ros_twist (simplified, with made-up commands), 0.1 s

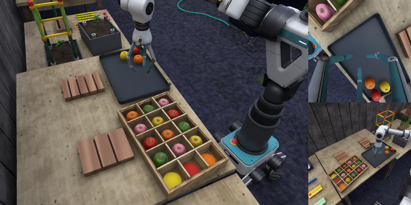R 509 -406 93, 2 -1 -100, 32 -95 2, 53, tips 0 -33 200, 28 16 199, -28 16 199. Base. Camera 927 349 736, -38 -59 -71, -84 54 1

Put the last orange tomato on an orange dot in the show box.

twist: {linear: {x: -0.092, y: -0.223, z: -0.001}, angular: {x: 0.06, y: -0.01, z: -0.23}}
gripper: {position: 0.053}
thumb: {thumb_x: 0.000, thumb_y: 0.000, thumb_z: 0.000}
index: {index_x: 0.000, index_y: 0.000, index_z: 0.000}
middle: {middle_x: 0.000, middle_y: 0.000, middle_z: 0.000}
cmd_vel: {linear: {x: 0.000, y: 0.000}, angular: {z: 0.00}}
